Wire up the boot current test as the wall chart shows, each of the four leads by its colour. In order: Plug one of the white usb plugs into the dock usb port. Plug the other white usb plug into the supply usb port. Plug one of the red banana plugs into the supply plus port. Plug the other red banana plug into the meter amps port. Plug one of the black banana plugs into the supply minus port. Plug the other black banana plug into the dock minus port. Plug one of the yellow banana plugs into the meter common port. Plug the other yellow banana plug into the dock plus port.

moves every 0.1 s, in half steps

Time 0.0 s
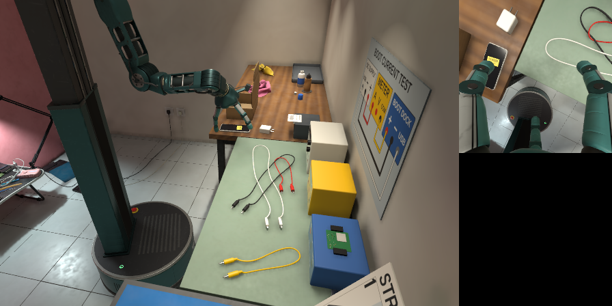C533 R506626508529595515474523406148t500416653i573542653m427542653e423578505

Rt500501500i499499500m501499500
Rt500503500i494497501m506497501
Rt500522506i482489505m518489505
Rt500527507i482489505m518489505
Rt500527505i482489503m518489503
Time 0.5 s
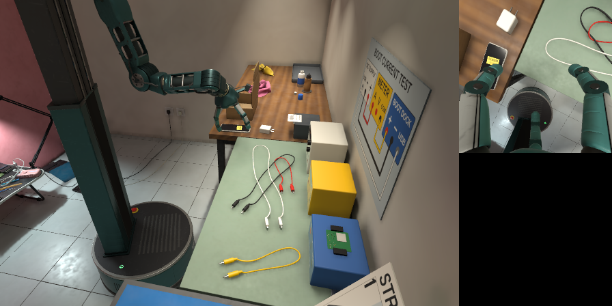C533 R506626508529595515474523406117t500434658i559534657m441534657e423578505

Rt500531500i481489501m519489501
Rt500534495i481489500m519489500
Rt500534492i482489499m518489499
Rt500532487i484491497m516491497
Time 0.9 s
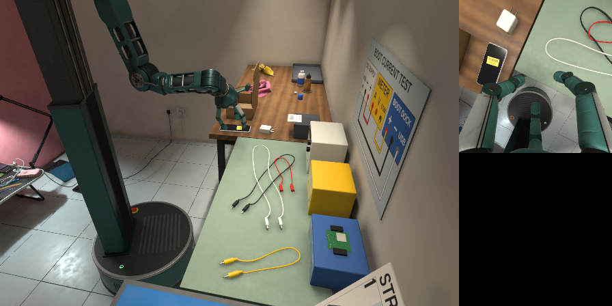C533 R506626508529595515474523406056t500475655i536521657m464521657e423578505

Rt500529484i488493497m512493497
Rt500527480i491495496m509495496
Rt500523479
Rt500518481i497498498m503498498
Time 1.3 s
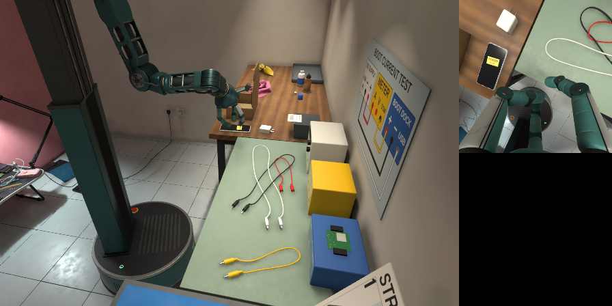C533 R506626508529595515474523406027t500511632i523513653m477513653e423578505

Rt500515484
R484494499t500512481
R459484495t500507488
R437476492t500502493
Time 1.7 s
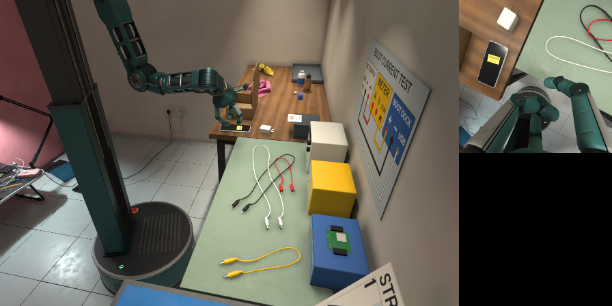C533 R503625508529595515474523406037t500529610i522513652m478513652e419579506

R423472489t500500496
R427474489t500500496
R440478492t500500495
R462486495
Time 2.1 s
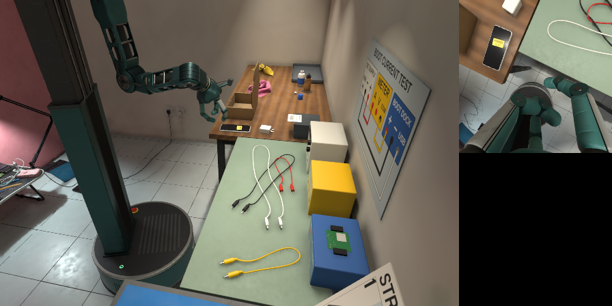C533 R488619506530594515474523406037t500529605i522513652m478513652e408581509

hold
hold
R502500499
Rt500500501
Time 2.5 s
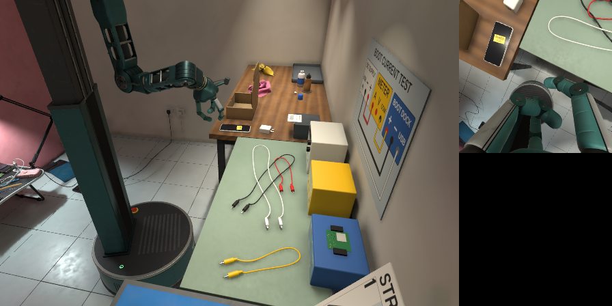C533 R486619506529595515474523406037t500529603i522513652m478513652e407581510

B500500499
Rt500500502 B500500494
Rt500501502 B500500486
Rt500501502 B500500475
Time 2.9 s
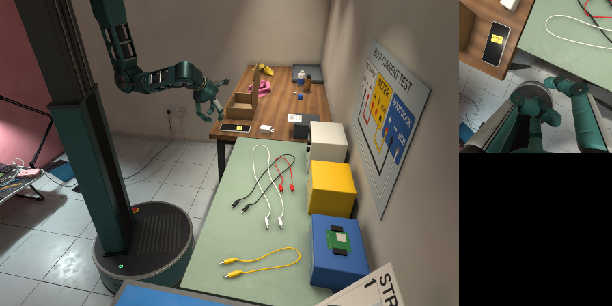C533 R486619503529595514472523407037t500529605i522513652m478513652e407581510

B500500464
R499500498t500500501 B500500454
B500500446
R499500498 B500500438
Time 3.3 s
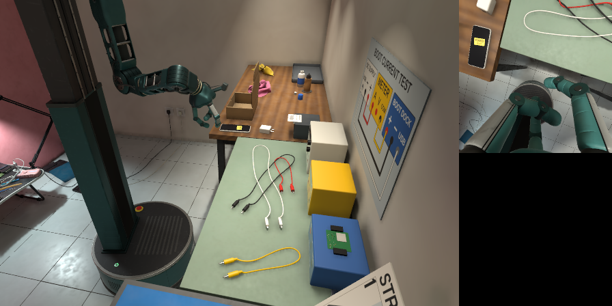C533 R484619489531595510459523412037t500530607i522513652m478513652e407581506

B500500431
B500500426
B500500421
B500500417
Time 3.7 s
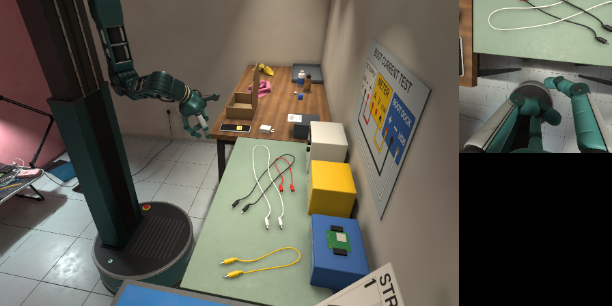C533 R477619467532595503441523422037t500529607i522513652m478513652e405581501

R499500498 B500500415
B500500414
B500500414
B500500416
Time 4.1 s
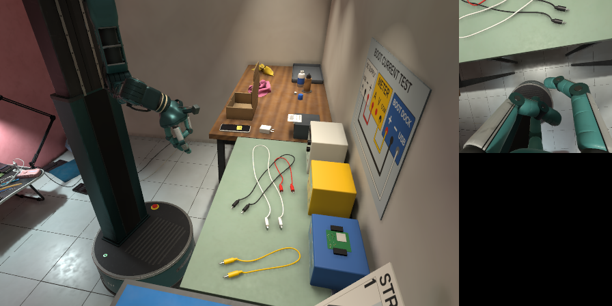C533 R464619445532595495424523439037t500529607i522513652m478513652e402581495

B500500419
B500500423
B500500428
B500500434
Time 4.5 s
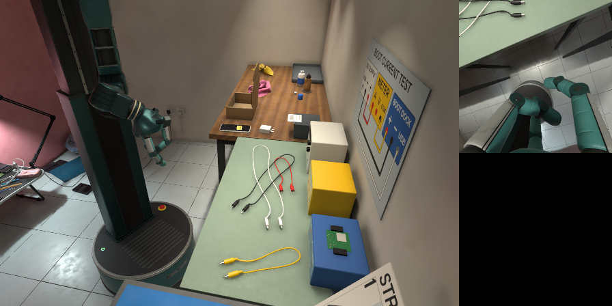C533 R448619429531595489413523457037t500529607i522513652m478513652e398581491

B500500442
R501500502 B500500451
B500500460
R503500500 B500500469
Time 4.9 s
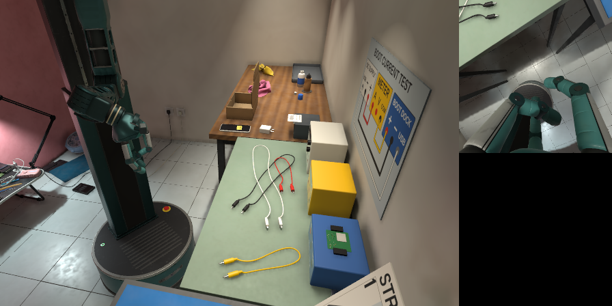C533 R436619421529595485408523469037t500529607i522513652m478513652e395581489

B500500479
B500500489
R501500502 B504500497
B512500501
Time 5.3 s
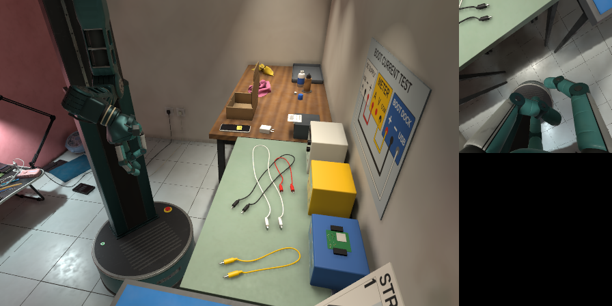C533 R434619419528594484407523471037t500529607i522513652m478513652e395581488

B523500501
B534500500
B545500500
B554500500
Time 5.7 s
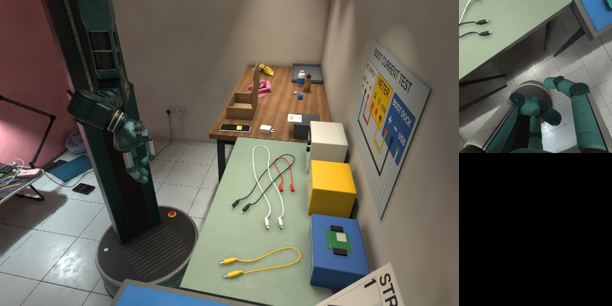C533 R444619408528594483407523471037t500529607i522513652m478513652e403581478

B561500500
B566500499
B569500499
B571500499
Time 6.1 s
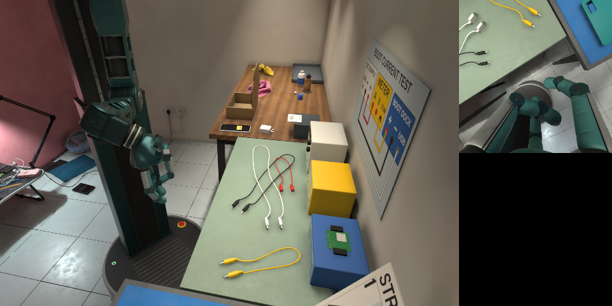C533 R461619386528595484407523472037t500529607i522513652m478513652e420581458

B570500499
B568500499
B564500500
B558500500
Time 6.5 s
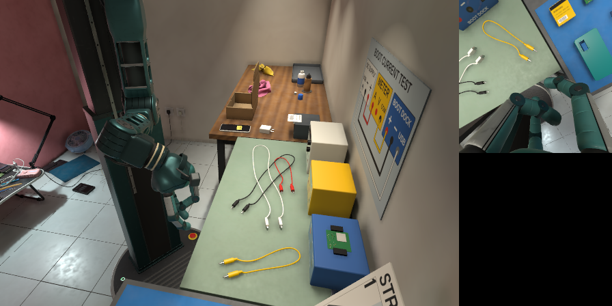C533 R479619365528595484407523472037t500529607i522513652m478513652e437581437

B550500500
B540500499
B530500500
B518500500
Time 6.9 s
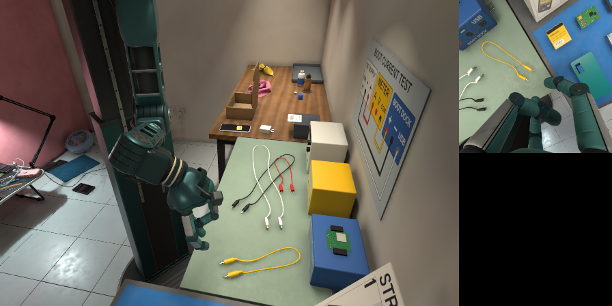C533 R489619353528595484407523472037t500529607i522513652m478513652e449581423

B507500501
B501500507
B500500520
R500498503 B500500535
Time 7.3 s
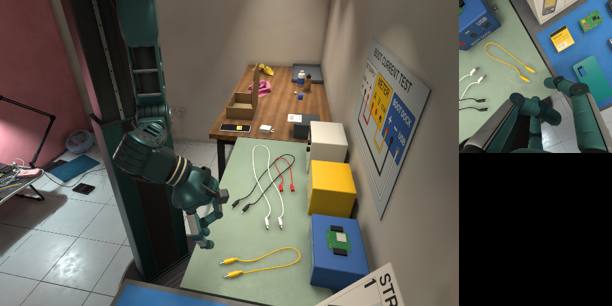C533 R492619355529594484408523469037t500529607i522513652m478513652e450581422

B500500548
R506502498 B500500559
B500500568
B500500574
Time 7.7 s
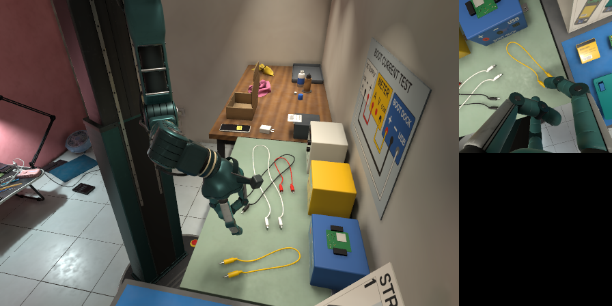C533 R507619365531595490415523453037t500529607i522513652m478513652e454581424

B500500578
B500500580
B500500579
B500500576
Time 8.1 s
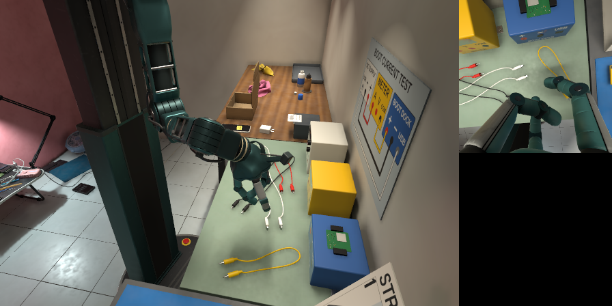C533 R523619383532595497427523435037t500529607i522513652m478513652e458581429

B500500569
B500500561
B500500550
B500500538
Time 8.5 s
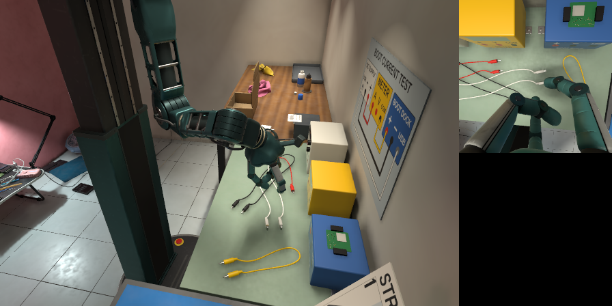C533 R532619398533595502439523424037t500529607i522513652m478513652e460581433

B500500524
R499500498
hold
R499500498
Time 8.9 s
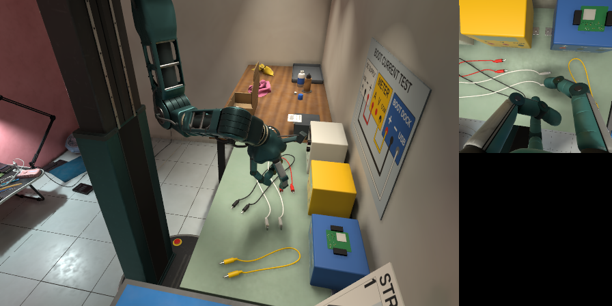C533 R533619401532595503441523422037t500529607i522513652m478513652e460581434

hold
hold
hold
hold
R500504500
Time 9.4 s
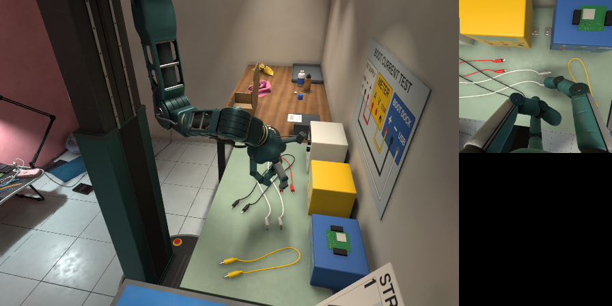C533 R533619401532595503441523423037t500529607i522513652m478513652e460581434

R500518500e500518500
R500534500e500536500
R500544500e500546500
R500540500e500544500
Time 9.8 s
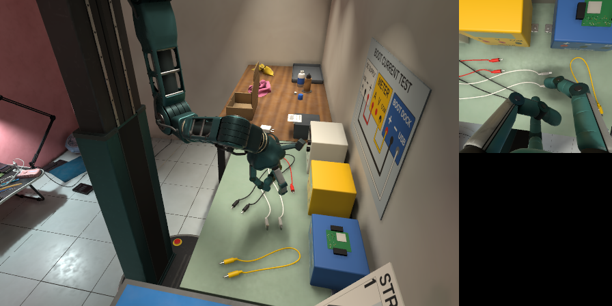C533 R533625401532595503441523423037t500529607i522513652m478513652e460587434

R500528500e500532500
hold
hold
hold
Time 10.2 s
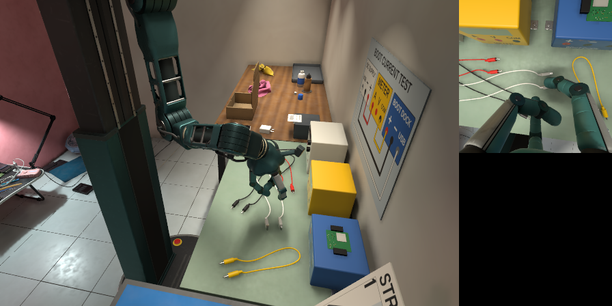C533 R533628401533595503441523423037t500529607i522513652m478513652e460591434

R500502500
hold
R500502500498498504500
R502506499489492513500
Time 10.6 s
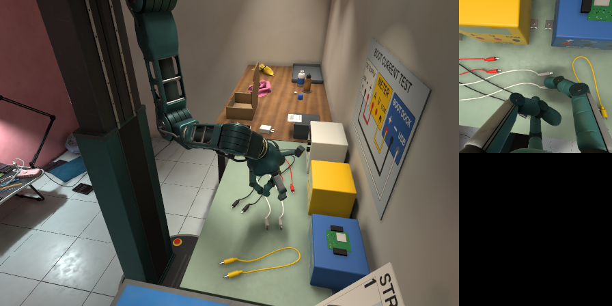C533 R532629401531595502441521422037t500529607i522513652m478513652e461591434

R503510500479486523500
R504514502471482528500
R503516500466478532500
R503516500463474534500
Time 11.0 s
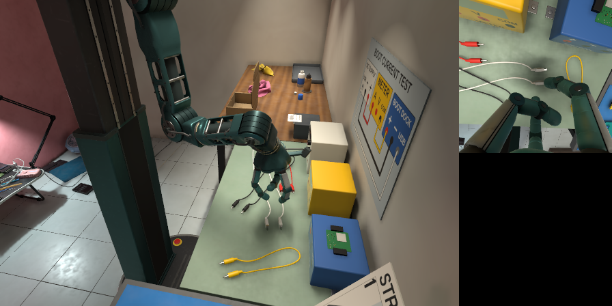C533 R532632400511598485452492413037t500529607i522513652m478513652e465590432

R503518500461472531500
R500518500461472528500
R498520501459470525500
R500520500459468522500
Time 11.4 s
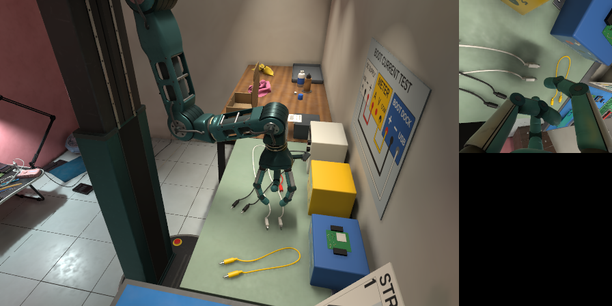C533 R532636399498591458475459412037t500529607i522513652m478513652e470590433

R499522498460468519500
R497520500462468515500
R497520500467472509500
R497520500475478506500
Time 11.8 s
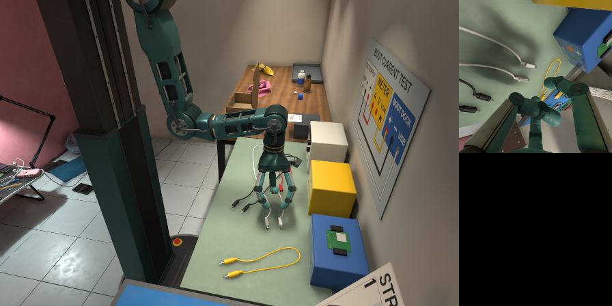C533 R532639398500577437498437423037t500529607i522513652m478513652e468590436

R497518500485486503500
R499510498494492502500
R499504498
hold
hold
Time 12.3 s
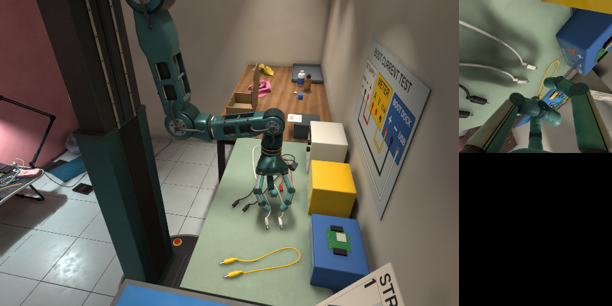C533 R532641398502574433503433426037t500529607i522513652m478513652e466590437

R484506505
R469510508500502500500
R473508507
R488502504
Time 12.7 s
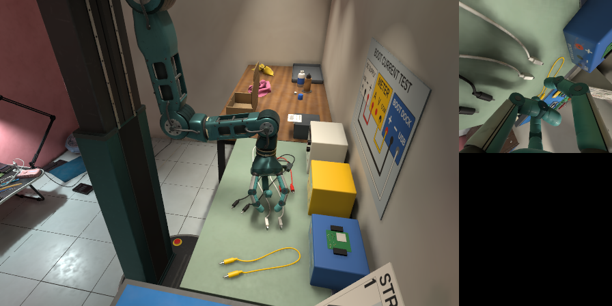C533 R527643399502574433502433426037t500529607i522513652m478513652e462591438

hold
hold
R519512496504494499500
R535524494510488500500
